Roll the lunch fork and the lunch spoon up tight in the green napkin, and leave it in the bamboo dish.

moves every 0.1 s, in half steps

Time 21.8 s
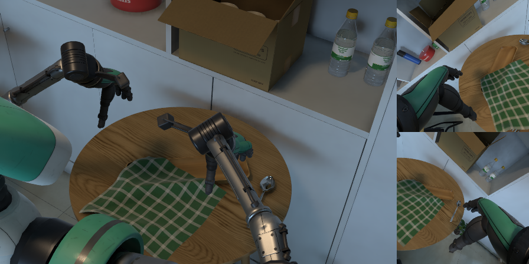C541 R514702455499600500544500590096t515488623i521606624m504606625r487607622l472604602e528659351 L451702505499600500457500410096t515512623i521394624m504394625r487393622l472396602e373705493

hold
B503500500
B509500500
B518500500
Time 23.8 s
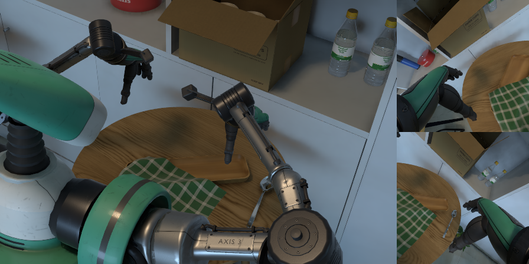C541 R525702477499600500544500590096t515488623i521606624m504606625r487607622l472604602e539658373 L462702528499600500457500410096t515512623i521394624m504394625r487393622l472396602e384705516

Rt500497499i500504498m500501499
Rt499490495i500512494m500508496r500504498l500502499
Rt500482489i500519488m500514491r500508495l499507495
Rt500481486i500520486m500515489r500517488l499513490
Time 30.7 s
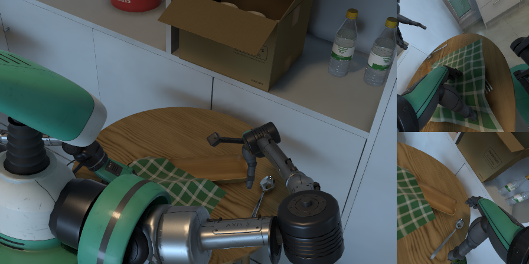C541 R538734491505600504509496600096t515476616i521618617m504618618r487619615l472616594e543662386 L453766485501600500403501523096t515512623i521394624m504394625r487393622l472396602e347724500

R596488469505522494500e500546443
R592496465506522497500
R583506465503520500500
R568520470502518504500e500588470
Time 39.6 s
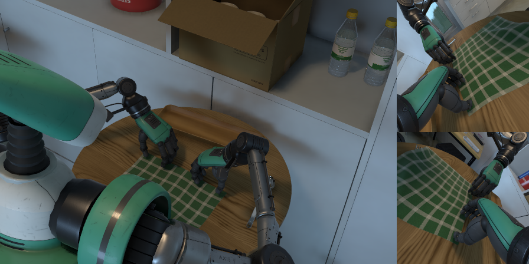C541 R510763501500600501418499557049t515515624i521580625m504579625r487580622l473582609e535725407 L472764527500600500418501557050t515486625i521420625m504421626r488420622l473418609e379719510

R500504500 L500502500
R500516500 L500514500
R500528500 L499524499
R500524500 L499518499
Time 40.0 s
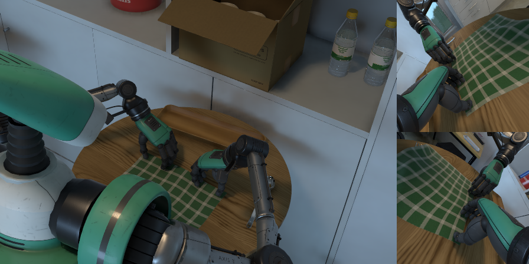C541 R510766501500600501418499557050t515515625i521580625m504579625r487580622l473582609e535725406 L472766527501600500418501557050t516486625i521420625m504421626r488420622l473418609e379720510

R499512501 L500512500m500499500
R505510510 L503510508
R509508522499496501500 L505508518499498501500
R517506535499494501500t498501500 L508506529500494500500m500499500
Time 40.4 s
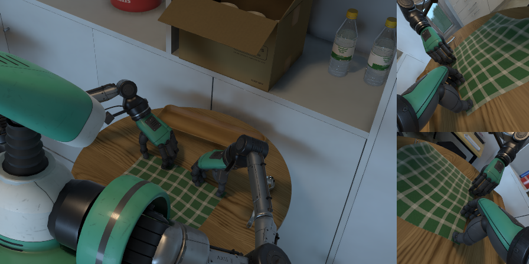C541 R511767502500600501418500557051t518513624i521580625m504579625r487580622l473582609e534726409 L473766528500600500418500557050t517485625i521420625m504421625r488420622l473418609e381720510

R520506543501494501500 L511506535499492499500t498501499
R519504545501492501500t496501500 L511504538499492499500t497501499
R519504545501492501500t496501500 L511504535500494500500
R519504545501492501500t496501500 L511504535500494500500
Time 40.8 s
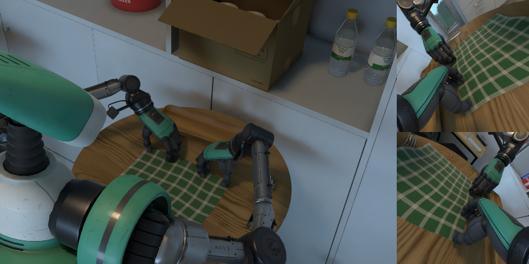C541 R514767510500600500415500552051t516514624i521580625m504579625r487580622l473582609e531725419 L475766535500600499415501552050t515485624i521420625m504420625r488420622l473418609e385718510

R519504545500492500500 L511504535500492500500m499500500
R519504545500492500500 L511504535500492500500
R517504543501494501500 L510504536500494500500t499501501
R516504536501494501500 L510504531500494500500
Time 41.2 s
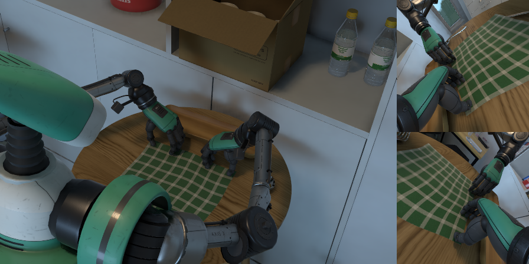C541 R518767521500600500412500547050t514515624i521580625m504579625r487580622l473582609e528722431 L477766543500600499412501547050t515485624i521420625m504420625r488420622l473418609e390716510

R514504529 L508504524m500501500
R508504518 L505504515503496500500t498502500
Lt498502500
Rt499499500 L499504501500500500500
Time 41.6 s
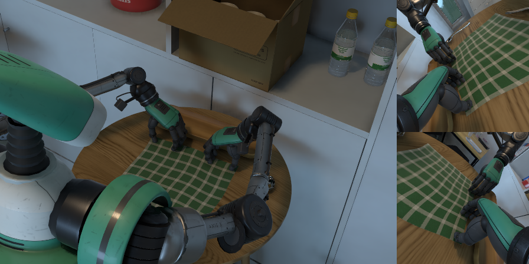C541 R520767525499600500411499546050t514515624i521580625m504579625r487580622l473582609e526720436 L478766546500600500411500545050t515486624i521420625m503421625r488420622l473418609e392715510

L499504501
Lm501500500
R501502501 L500502500
R501488501500498500500t500499500 L500488500
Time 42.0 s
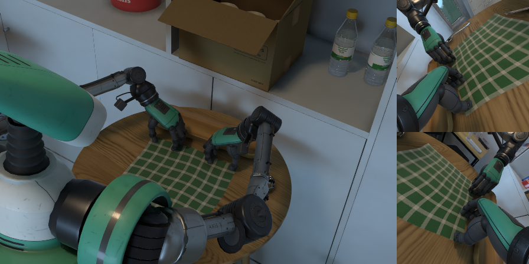C541 R520767525500600500411500546050t514515624i521580625m504579625r487580622l473582609e526720436 L478766546500600500411500545050t514486624i521420625m504421625r488420622l473418609e393715510

R501472499t500495500i500502500m500503500r500503500l500502500 L499470499499496499500t499505500i500497500m500497500r500497500l500498500
R505460494i500503500l500503500 L496456483500480500500t500504500m500496500l500497500
R509462487t501498500 L490458461500462500500t501502500
R517466478t501494500i500507500m500507500r500507500l500506500 L485466434500448500500t501505500i500494500m500493500r500494500l501496500
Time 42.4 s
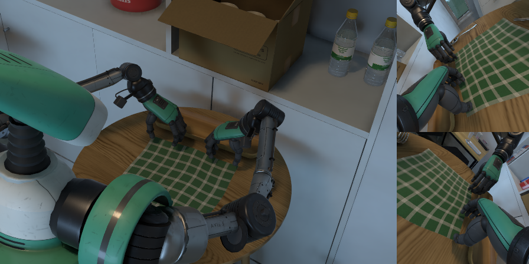C541 R521760524500600500411500545056t514511624i521582625m504582625r487582622l473585609e528718435 L477759542500600500405500532057t514490624i521418625m504418625r488417622l472415609e384716512

R526470469500498500500t501498500i500502500m500502500r500502500l500502500 L480472416500438500500t501502500i500498500m500498500r500497500l500498500
R534476463t500494500i500506500m500506500r500506500l500502500 L480480403499432499500t501506500i500493500m500494500r500493500l500495499
R538482459500498500500t500498500i500502500m500502500r500502500l500501500 L480484397499430499500t500502500i500498500m500498500r500498500l500497499
R538488459t500493500i500507500m500507500r500507500l500505498 L482488396497430500500t500507500i500493500m500493500r500493500l500494498
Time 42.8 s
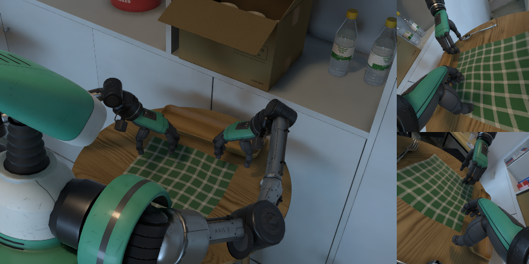C541 R528755516500600501410499544067t515506624i521588625m504588625r487589622l472589609e532717429 L473754523500600501401500483068t515495625i521411625m504412625r488411622l473409609e367720509

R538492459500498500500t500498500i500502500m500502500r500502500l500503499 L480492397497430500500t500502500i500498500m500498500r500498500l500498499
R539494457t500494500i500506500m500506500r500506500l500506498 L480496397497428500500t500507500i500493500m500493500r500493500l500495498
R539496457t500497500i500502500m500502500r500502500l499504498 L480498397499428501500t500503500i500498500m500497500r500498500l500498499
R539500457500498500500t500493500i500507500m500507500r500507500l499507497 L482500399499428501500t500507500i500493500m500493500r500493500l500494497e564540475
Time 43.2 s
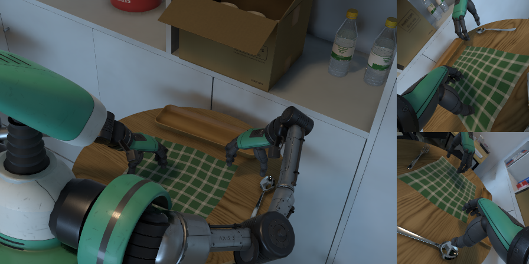C541 R535753508500600501410499543078t515501624i521593626m504593625r487594622l473593608e536717421 L469753503501600500419501441079t515500625i521406626m504406625r488405622l473405607e369728505

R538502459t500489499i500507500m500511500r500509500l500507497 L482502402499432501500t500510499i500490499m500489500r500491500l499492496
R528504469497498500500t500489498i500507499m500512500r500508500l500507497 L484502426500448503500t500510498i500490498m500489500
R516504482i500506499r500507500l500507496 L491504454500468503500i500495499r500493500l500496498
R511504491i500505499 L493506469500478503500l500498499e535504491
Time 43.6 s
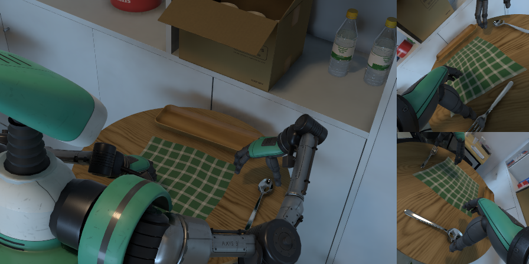C541 R543754501499600500409499542096t515489623i521603625m504606625r487604622l472601604e537716417 L465754485502600500454501411096t515511623i521395624m504394625r488395622l472397603e381735499

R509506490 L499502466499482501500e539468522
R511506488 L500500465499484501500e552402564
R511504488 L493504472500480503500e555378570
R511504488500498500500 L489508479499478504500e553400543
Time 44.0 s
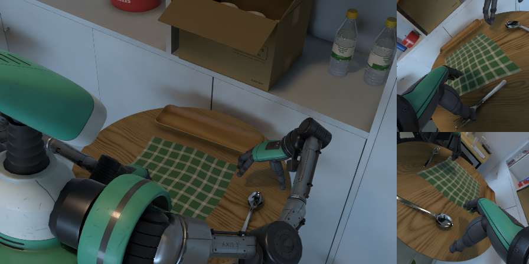C541 R545755498500600500409499542096t515488623i521606624m504606625r487606622l473602603e538716415 L465754478502600501467502406096t515512623i521394624m504393625r488393622l472396602e391719508

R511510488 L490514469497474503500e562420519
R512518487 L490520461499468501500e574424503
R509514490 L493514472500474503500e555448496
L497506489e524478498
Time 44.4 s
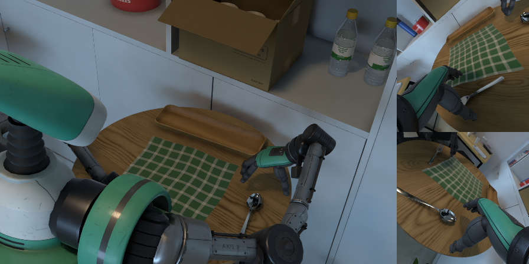C541 R547758496499600500409499541096t515488623i521606624m504606625r487606622l473602603e538717414 L463758472501600501486501401096t515512623i521394624m504393625r488393622l472396602e404704510

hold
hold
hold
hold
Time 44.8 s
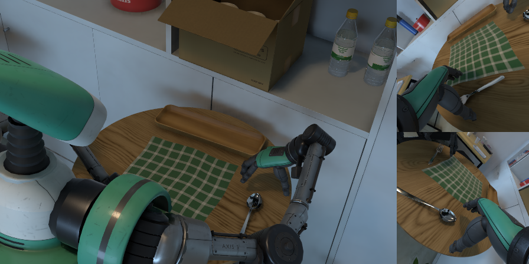C541 R547758496500600500409500541096t515488623i521606624m504606625r487606622l473603603e538717414 L462758472500600500487500401096t515512623i521394624m504393625r488393622l472396602e405704510

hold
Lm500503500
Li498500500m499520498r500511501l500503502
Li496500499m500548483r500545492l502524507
